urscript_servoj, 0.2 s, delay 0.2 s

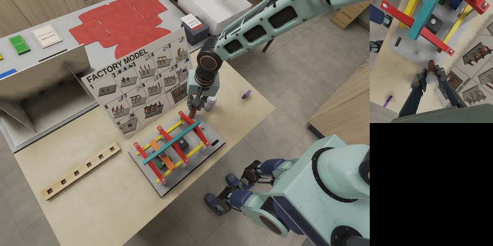R joints -4 39 13 110 -16 32 -111, 480 111 128, 1 -1 -100, 66 75 0, 25. Torso joints 455. Base. Camera 283 408 741, 24 -32 -92, -63 -77 10
servoj([-0.0654, 0.6854, 0.2244, 1.9233, -0.2837, 0.5568, -1.9441])
rq_move(209)
set_torso([0.455])
set_base([0.000, 0.000, 0.0000])

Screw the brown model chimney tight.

servoj([-0.2335, 0.6709, 0.0120, 1.9286, -0.0213, 0.5321, -1.3147])
rq_move(220)
